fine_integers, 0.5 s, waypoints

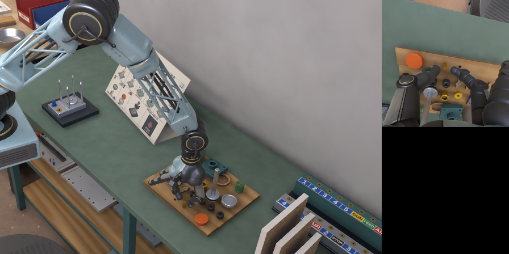R 554 -380 58, 0 0 -100, -34 94 0, 23, tips 0 -24 176, 30 125 157, 0 22 178, -30 124 157. Camera -98 -1224 1187, 48 63 -61, 84 -54 10
55418,-38020,5798,5493,-30920,-18,2279,0,-2400,17558,3034,12451,15716,0,2209,17823,-3034,12450,15716

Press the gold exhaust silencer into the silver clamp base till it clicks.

55378,-37987,4298,5500,-30937,-10,2285,0,-2392,17563,3034,12355,15737,0,2143,17817,-3034,12354,15738
